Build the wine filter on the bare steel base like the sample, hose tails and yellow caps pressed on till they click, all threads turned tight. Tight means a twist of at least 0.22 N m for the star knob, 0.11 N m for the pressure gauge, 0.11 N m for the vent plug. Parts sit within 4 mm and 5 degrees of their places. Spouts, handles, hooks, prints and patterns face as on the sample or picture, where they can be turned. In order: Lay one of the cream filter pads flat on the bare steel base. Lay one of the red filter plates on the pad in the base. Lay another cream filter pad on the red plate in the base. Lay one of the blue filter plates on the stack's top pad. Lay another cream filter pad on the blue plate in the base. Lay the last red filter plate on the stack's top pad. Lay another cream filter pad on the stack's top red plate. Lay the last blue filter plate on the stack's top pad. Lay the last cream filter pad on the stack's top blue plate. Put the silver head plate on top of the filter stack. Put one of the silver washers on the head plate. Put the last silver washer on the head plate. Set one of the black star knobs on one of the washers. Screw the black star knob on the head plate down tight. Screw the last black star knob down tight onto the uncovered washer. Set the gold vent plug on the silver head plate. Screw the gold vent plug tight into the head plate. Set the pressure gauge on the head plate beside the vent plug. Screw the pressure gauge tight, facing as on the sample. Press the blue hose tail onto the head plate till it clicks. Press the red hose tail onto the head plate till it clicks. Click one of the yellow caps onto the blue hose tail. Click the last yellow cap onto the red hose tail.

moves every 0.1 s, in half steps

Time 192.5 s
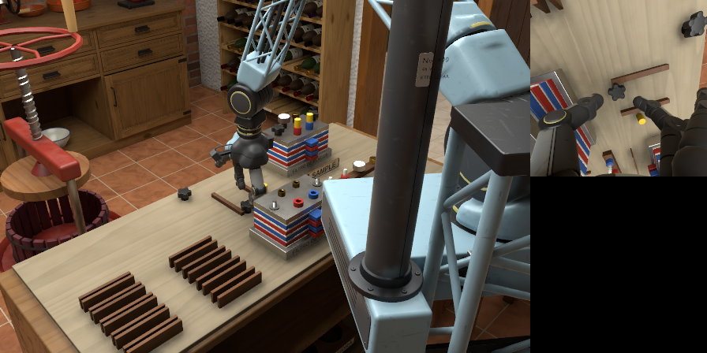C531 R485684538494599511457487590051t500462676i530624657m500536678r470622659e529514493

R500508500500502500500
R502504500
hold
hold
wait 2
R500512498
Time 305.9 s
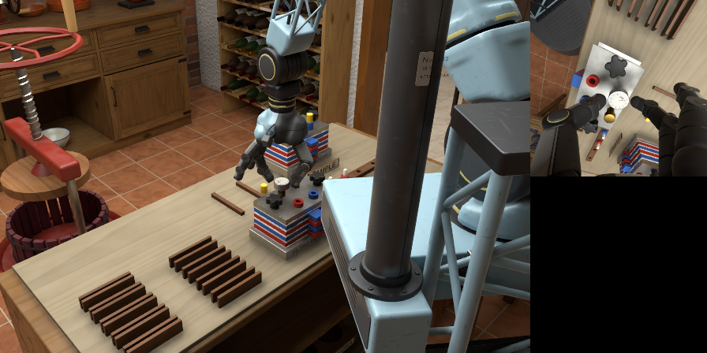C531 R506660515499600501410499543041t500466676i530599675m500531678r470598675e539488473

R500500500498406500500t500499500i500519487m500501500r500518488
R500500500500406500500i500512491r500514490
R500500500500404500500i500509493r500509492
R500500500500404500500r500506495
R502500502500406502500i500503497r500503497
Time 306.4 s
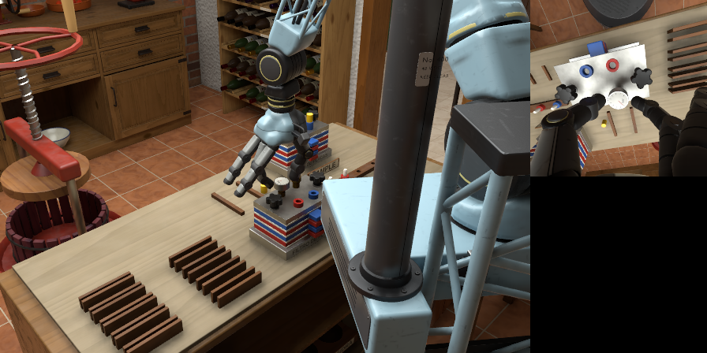C531 R506660514500600501411500455043t500466676i530623659m500532678r470622659e549490480

R502500500500406502500e539508524
R500500500500406500500i500502498r500501499
R498500500500406500500i500504496
R500500500500406500500
R502500500500406500500
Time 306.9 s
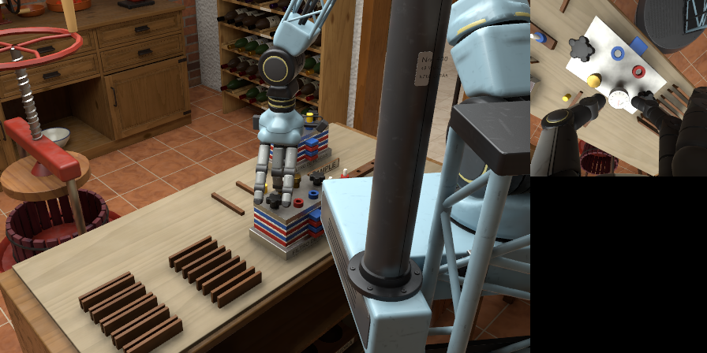C531 R506660515500600501490501401043t500465676i530622660m500532678r470625657e560493487

R502500500500404500500
R500500500500404500500
R500500500500412500500
R500500500500446500500
hold
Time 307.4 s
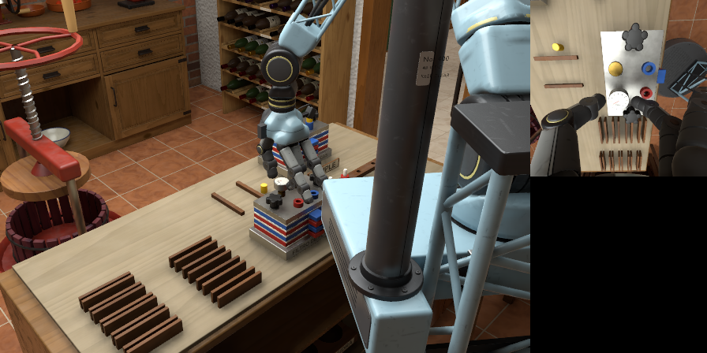C531 R507660515500600501562501421043t500465676i530622660m500532678r470625657e571497493

hold
hold
R500502500500500500500t500501500i500503497m500499500
R500504500t500505500m500496500
R500504500
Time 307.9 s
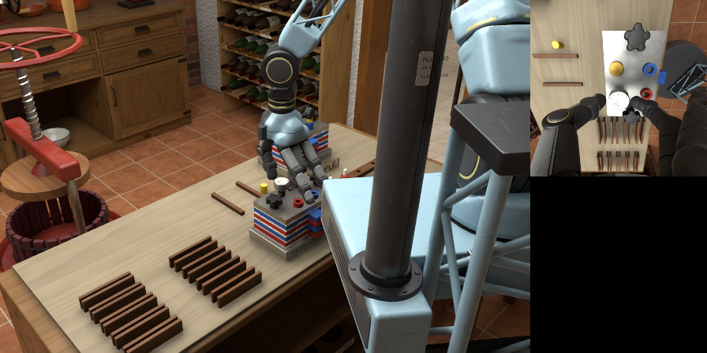C531 R507661515500600501564501423039t500468676i530621660m500530678r470625657e571498494

Rt500505500m500496500
R502502500t500503499i500503497m500495499r500499501
R500504500500508500500t500507498i500500499m500488497r500494505
R500502500500542500500t500512496i500496503m500480493r500493506
R500502500500576500500t500513496i500494505m500479493r500492506
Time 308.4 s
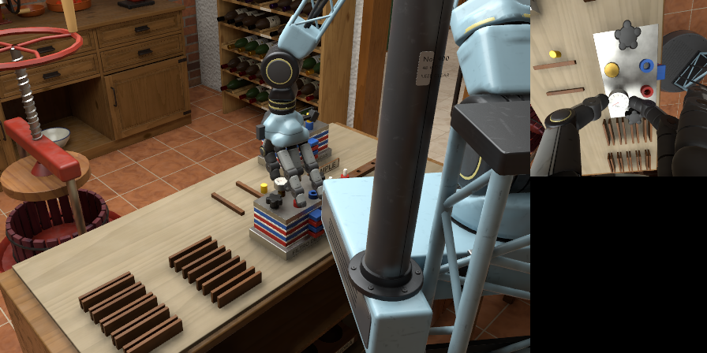C531 R507661514500600501546501411031t500472675i530615665m500526677r470619661e569497493

R500502498500592500500t500513496i500495504m500479493r500492506
R500500500500596500500i500496503r500492506
R500500500500596500500i500496502r500492505
R500500500500596500500i500497502r500492505
R500500500500596500500i500498501m500481494r500492505e454486469
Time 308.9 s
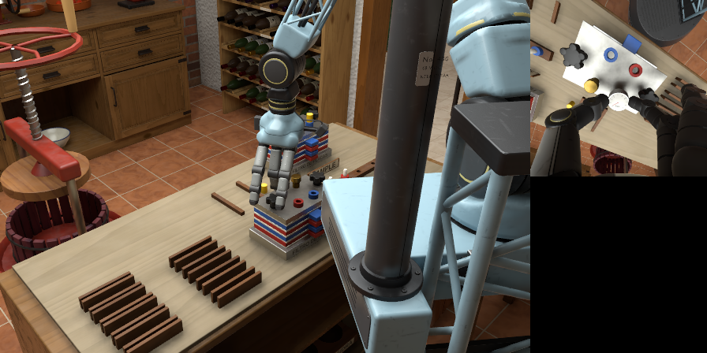C531 R507661514500600500458500409031t500472675i530609669m500526677r470607669e558493486

R500500500500596500500i500495503r500492505
R500500500500596500500i500495503r500492505
R500500500500594500500t500512497i500495503r500492504
R500500500500594500500i500496502m500482494r500494503
R500502500500594500500t500511497
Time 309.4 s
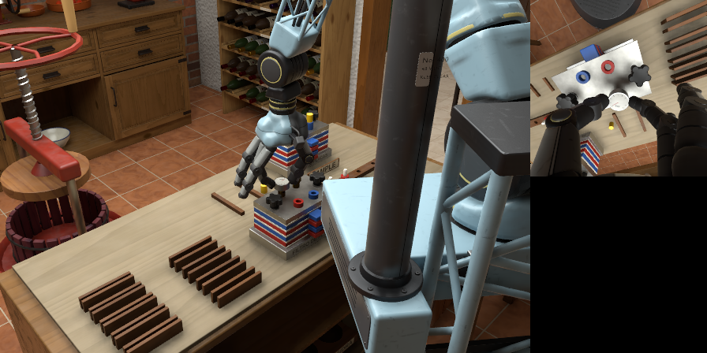C531 R506661515499600500403499478031t500472675i530602673m500526677r470597676e547490479

R500502500500596500500i500497501m500483495r500497501
R500500500500596498500t500510497i500497501m500484495
R500502500500594498500i500497501m500485495
R500502500500594500500t500509498i500496502
R500500500500594500500i500496502m500486496
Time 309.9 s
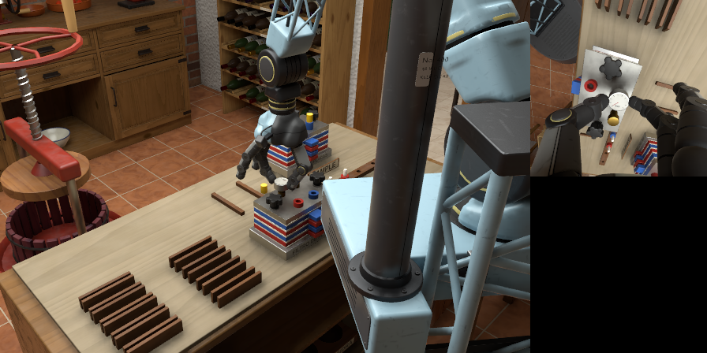C531 R506661515499600500423499563031t500472675i530597675m500526677r470594676e536489472

R500502500500596500500
R500502500500596500500
R500502498500588500500t500509497m500487496
R500502500500554500500e471504480
Rt500508498
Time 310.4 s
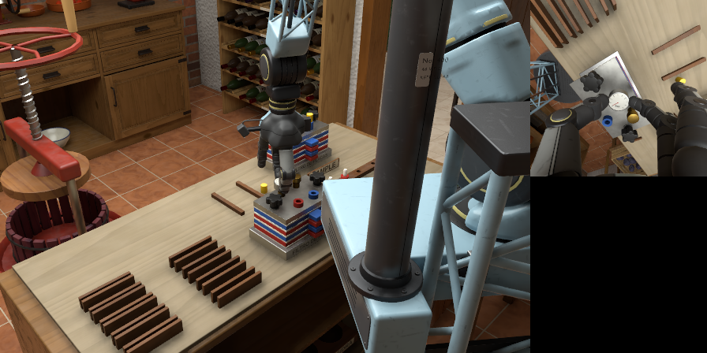C531 R506661515499600500481499598031t500472675i530595676m500526677r470594676e528490466

hold
hold
R500500498t500505499m500493499
R500498498t500501500m500500501
R500496500t500499500m500501500
R500494500500492500500
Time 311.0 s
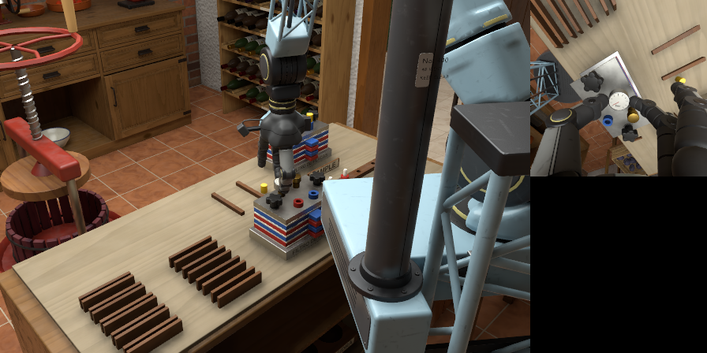C531 R506661514499600500482499598034t500471676i530595676m500528678r470594676e527490466

R500494500500458500500t500499500m500500499
R502496500500424500500t500499499m500501499
R502500500500408500500t500497500m500503500
R500500500500404500500t500497500m500503500
R500500500500404500500t500497500i500505497m500502500r500506497
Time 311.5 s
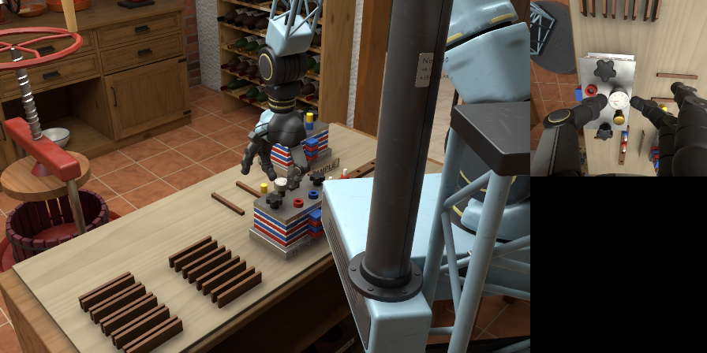C531 R506660514499600501425499566039t500468675i530595676m500530678r470594676e535489470

R502500500500406500500i500517491m500501500r500518491
R502500500500406500500t500498500i500522486m500501500r500520489
R500500500500406500500i500518489r500519488
R500500500500406500500i500513490r500512491
R500500500498404500500i500509493r500510492
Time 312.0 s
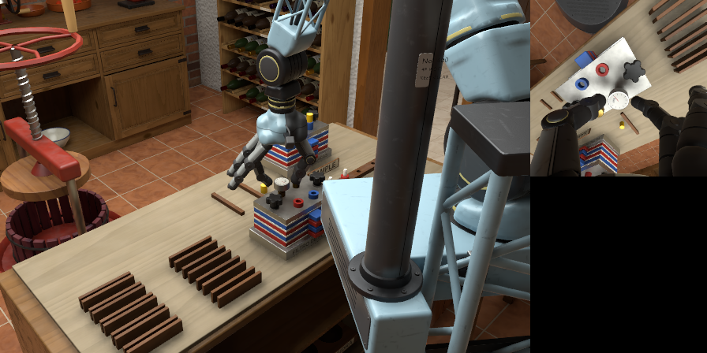C531 R506660514500600501402500481042t500466675i530618662m500532678r470618663e545489477

R500498500498404500500i500506495r500506494
R502500502500406500500r500504496
R502500500500406502500i500501499
R500500500500406502500
R500500500500406500500e537510524
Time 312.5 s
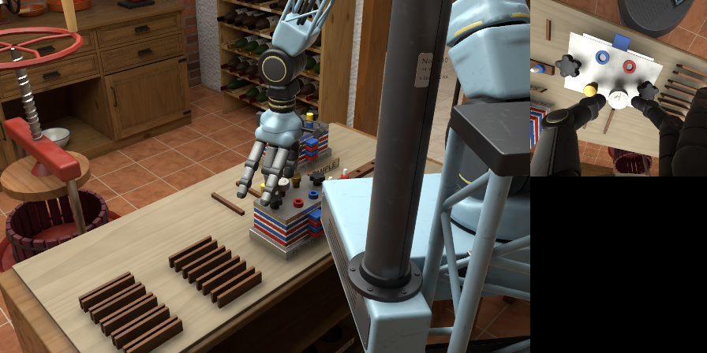C531 R507660514500600501447500415043t500466675i530624658m500532678r470624657e557492484

R500500500500406500500i500502498
R500500500500404500500
R502500500500404500500
R500500500500406500500
R498500500500412500500
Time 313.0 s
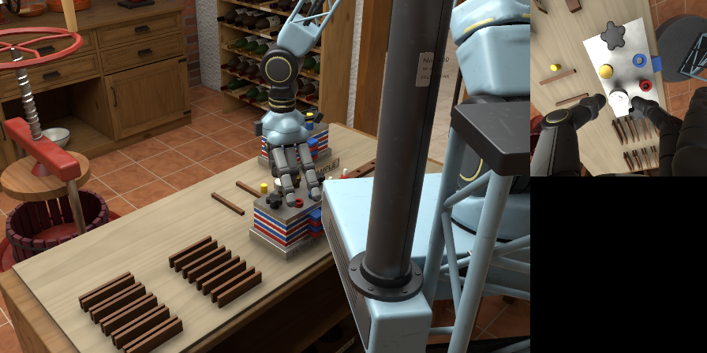C531 R507660514500600501544501410043t500466675i530623659m500532678r470624657e568496492

R500500500500446500500
hold
R500500498500498500500
hold
hold
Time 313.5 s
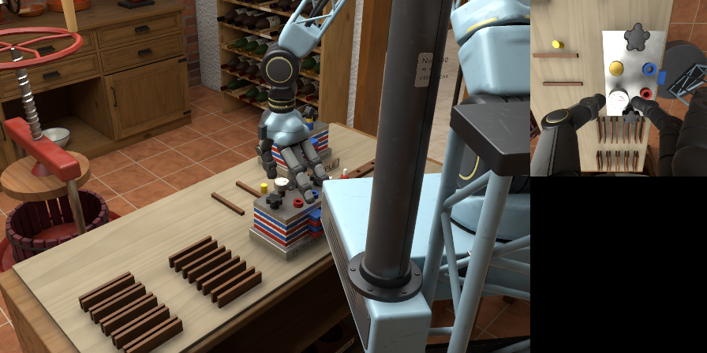C531 R507660514500600501564501424043t500466675i530623659m500532678r470624657e571498494

R500502500t500501500i500502498m500499500
R500504500t500504500m500496500
R500504500
R500504500t500504500m500496500
Rt500501500i500502498
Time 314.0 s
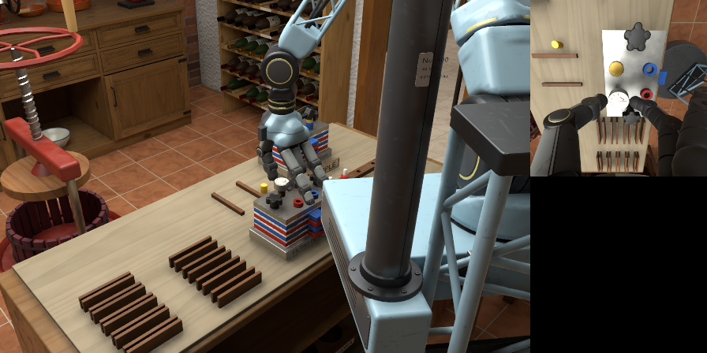C531 R507661514500600501564501423037t500469675i530622659m500529678r470624657e570498494

R500502500500508500500t500505499i500499500m500491498r500496503
R502502500500542500500t500510497i500496503m500483495r500494505
R502502500500576500500t500513496i500493505m500479493r500492506
R498500500500592500500i500494504m500481493r500492506
R498500500500596500500t500514496i500496503m500480493r500492506e454480471
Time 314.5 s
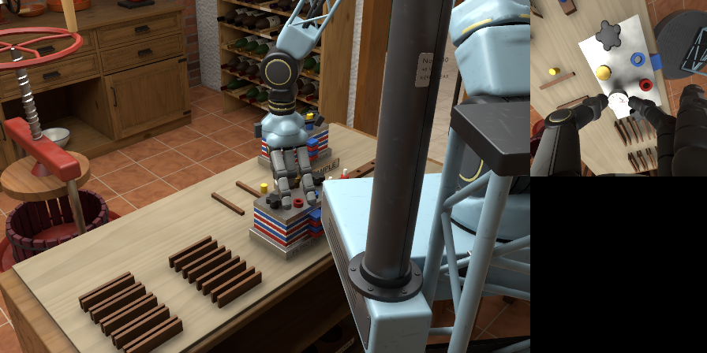C531 R507662514500600501521501402032t500471675i530610669m500526677r470616663e564496491

R500500500500596500500i500499501r500492505
R500500500500596500500r500492505
R500500500500596500500i500501499r500492505
R500500500500596500500r500493504
R500500500500594500500m500480494r500493504
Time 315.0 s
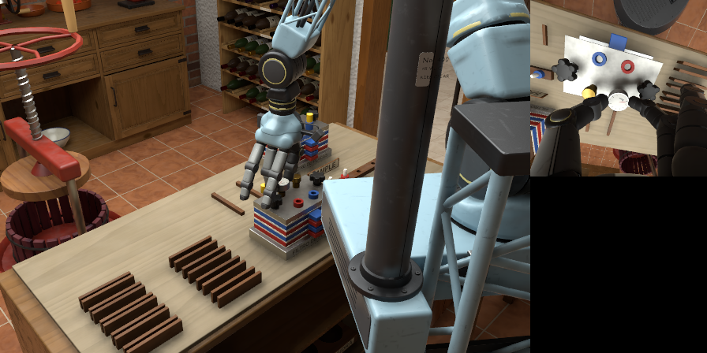C531 R507662514499600500435500424031t500472675i530608670m500526677r470605671e553492483

R500500500500594500500t500512497i500497502m500481494r500493504
R500500500500596498500i500495503
R500500500500596498500r500495503
R500500500500594500500t500511497i500498501m500483495r500495502e456496471
R500502500500594500500t500510497i500498501m500484495
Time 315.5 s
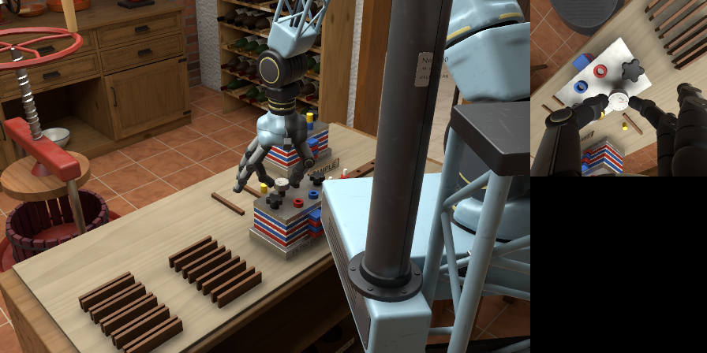C531 R506662514499600500400499496031t500471675i530604673m500526677r470597675e542490476

R500502500500596500500t500509497i500498501m500486495r500498501
R500500500500596500500m500487496
R502502500500594498500t500508498i500498501
R500502500500594498500i500498501
R500500500500594500500t500509498m500486496
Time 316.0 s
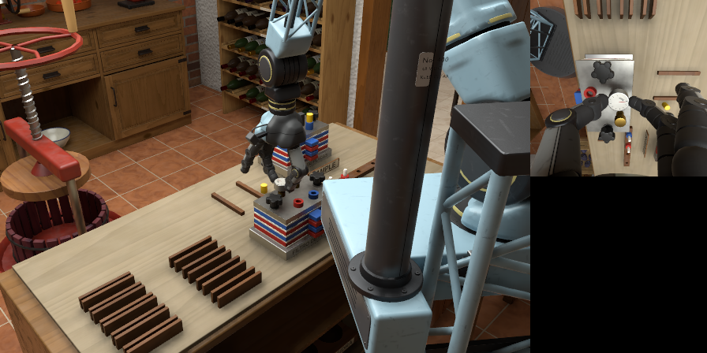C531 R506662515499600500436499577032t500471675i530601674m500526677r470595676e532490469

R502502500500588500500
R502502498500554500500
R500500498500518498500
hold
Rt500508498i500498501m500488497
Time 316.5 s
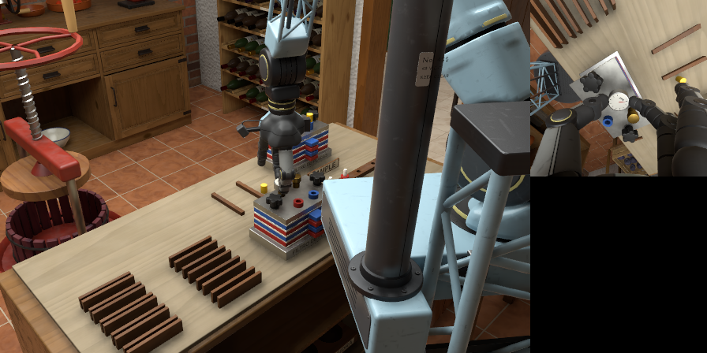C531 R506662515499600500482500598032t500471676i530601674m500527677r470595676e527490466

Rt500505499i500499500m500491498
R502500500t500502499m500497499
Rt500499500i500501499m500500499
R502496500m500501500
R500492500500492500500t500499500i500501500
R500494500500456502500t500499500
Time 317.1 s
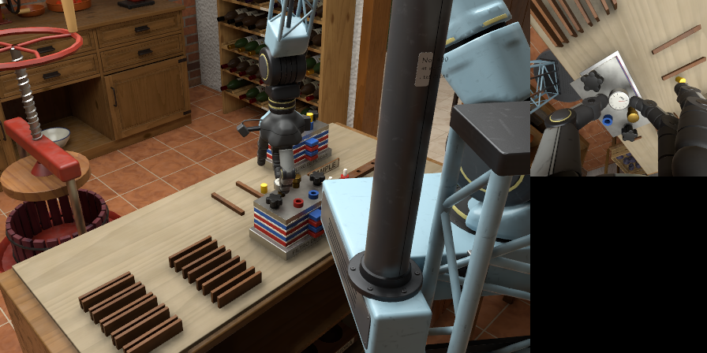C531 R506661514500600500480500598036t500470676i530600674m500529678r470595676e527489466

R500498500500418502500t500497500m500502500
R502500502500400500500t500496500m500503500
R500498500500396500500t500497500
R500498500500396500500t500498500i500511493r500514493
R502500500500398500500i500514491m500501500r500517491
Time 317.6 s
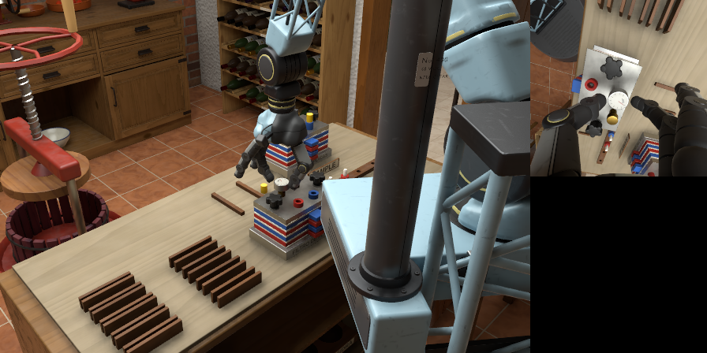C531 R506660514499600501416499554042t500467676i530601674m500531678r470595676e538489472

R502500500500398500500t500499500i500515490r500517490
R500500500500398500500i500514489r500516489
R500500500500398500500i500511491r500514490
R500500500498398500500r500510492e538506526
R500500500498398500500i500504497
